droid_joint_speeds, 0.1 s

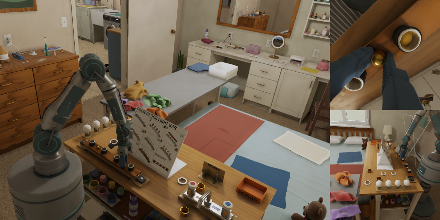R joints 28 28 135 20 15 9, 381 -165 859, 8 5 -100, 82 56 10, 23. Torso joints 187. Base. Camera -485 -1060 1863, 72 52 -46, 62 -78 7

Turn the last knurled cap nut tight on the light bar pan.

[-0.06, -0.01, -0.01, -0.52, -0.08, 2.26, 0.85, 0.000, 0.000, 0.000, 0.00]
